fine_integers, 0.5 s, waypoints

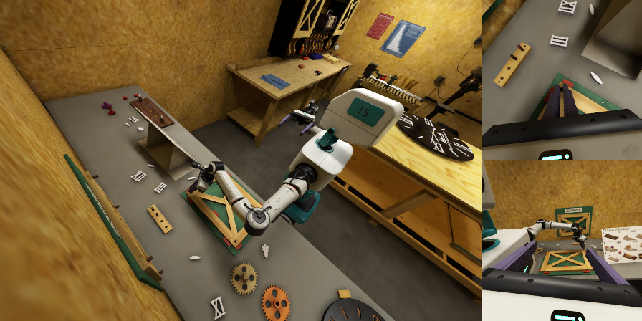R 270 14 387, -4 99 -16, 98 0 -21, 128. L 451 562 71, 35 28 -89, 63 -78 0, 9. Base. Camera 39 860 930, 33 -59 -74, -71 -67 21
26964,1393,38705,-14065,-11758,-9507,12800,45066,56158,7113,-27481,-9725,-6559,870,0,0,0

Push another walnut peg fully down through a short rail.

26910,1388,38719,-14068,-11760,-9515,12800,44993,56075,5944,-27438,-9818,-6528,45,-60,1,1
